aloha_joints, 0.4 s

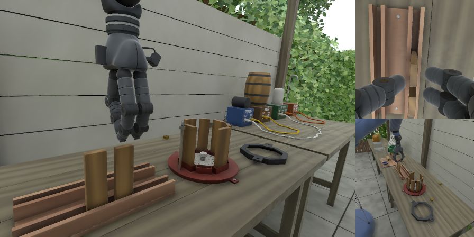R joints -35 136 27 125 -56 20 9, 617 -370 194, -1 -1 -100, -83 55 1, 24, tips 0 -24 176, 15 23 178, -15 22 178. Torso joints 642. Base. Camera 409 -43 297, 27 -94 -20, -96 -29 6
[-0.606, 2.370, 0.465, 2.175, -0.971, 0.351, 0.152, 0.16, 0.000, -0.024, 0.176, 0.015, 0.023, 0.178, -0.015, 0.022, 0.178, 0.642, 0.000, 0.000, 0.000]

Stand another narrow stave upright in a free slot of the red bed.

[-0.610, 2.370, 0.467, 2.173, -0.964, 0.346, 0.154, 0.16, 0.000, -0.024, 0.176, 0.015, 0.023, 0.178, -0.015, 0.023, 0.178, 0.642, 0.000, 0.000, 0.000]
